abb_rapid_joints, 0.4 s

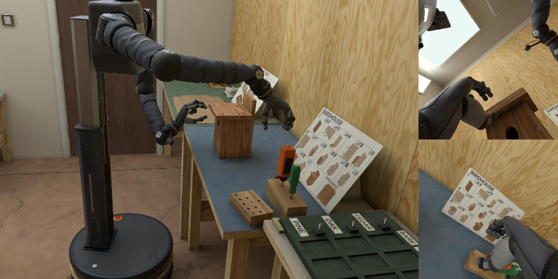R joints 75 48 -85 81 64 -46 28, 672 -268 265, 3 2 -100, 98 22 4, 58, tips 15 11 125, 21 83 126, 4 83 125, -12 84 122, -27 83 111. L joints 0 3 -62 67 -134 -97 118, 392 13 205, 97 23 12, 11 3 -99, 32, tips 15 -23 124, 24 -70 125, 6 -70 125, -10 -40 66, -22 -39 59. Torso joints 858. Base. Camera 468 -1525 723, -3 92 -39, 100 5 6
T_ROB_R: MoveAbsJ [75.0,48.1,-84.7,80.6,64.4,-46.3,27.8], vmax, fine, tool0;
T_ROB_R: g_MoveTo 57.7;
T_ROB_R: Set_thumb [14.7,10.5,124.6];
T_ROB_R: Set_index [20.9,83.0,125.5];
T_ROB_R: Set_middle [4.1,83.5,125.1];
T_ROB_R: Set_ring [-12.0,84.2,121.5];
T_ROB_R: Set_little [-26.7,82.7,110.9];
T_ROB_L: MoveAbsJ [0.2,2.8,-61.6,67.2,-134.0,-96.7,118.3], vmax, fine, tool0;
T_ROB_L: g_MoveTo 32.1;
T_ROB_L: Set_thumb [15.1,-23.1,124.2];
T_ROB_L: Set_index [24.2,-70.4,125.5];
T_ROB_L: Set_middle [6.1,-70.0,124.9];
T_ROB_L: Set_ring [-10.1,-40.3,65.8];
T_ROB_L: Set_little [-21.6,-38.7,59.2];
Set_torso [858.2];
Set_base [0.0,0.0,0.0];

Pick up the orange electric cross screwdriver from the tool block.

T_ROB_R: MoveAbsJ [73.8,46.5,-81.2,62.7,80.0,-44.7,2.6], vmax, fine, tool0;
T_ROB_R: Set_thumb [14.9,10.6,124.6];
T_ROB_R: Set_index [20.8,83.3,125.5];
T_ROB_R: Set_middle [4.1,83.6,125.0];
T_ROB_R: Set_ring [-12.0,84.0,121.5];
T_ROB_R: Set_little [-27.8,85.7,109.2];
T_ROB_L: g_MoveTo 32.0;
T_ROB_L: Set_thumb [15.3,-23.4,124.2];
T_ROB_L: Set_index [24.7,-70.5,125.5];
T_ROB_L: Set_middle [6.2,-69.7,124.9];
T_ROB_L: Set_ring [-10.2,-40.2,65.6];
T_ROB_L: Set_little [-20.9,-38.8,59.0];
